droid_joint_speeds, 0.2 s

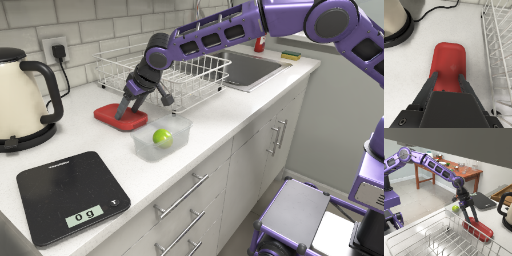R joints -45 53 -23 64 -1 37 36, 688 349 37, 55 0 -83, 1 -100 0, 52. Torso joints 91. Camera 121 823 405, 50 -71 -50, -80 -59 5

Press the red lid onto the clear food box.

[0.11, -0.22, 0.17, 0.15, -0.03, -0.10, -0.37, 0.31, 0.000]
